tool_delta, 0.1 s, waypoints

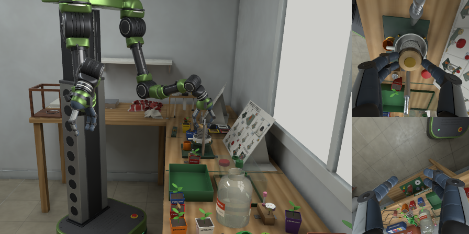R -343 377 1132, 0 100 1, 42 -1 91, 54, tips 0 -36 145, 12 35 147, -12 36 147. L 163 488 1613, -1 100 1, 100 1 2, 46, tips 0 32 145, 12 -31 147, -12 -30 147. Base. Camera 1451, 1 27 96, 100 -3 0

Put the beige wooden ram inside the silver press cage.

R458552500500500495494t500502500i500498500m500498500 L500500485499500500512t500507500i500493500m500492500 B500500500
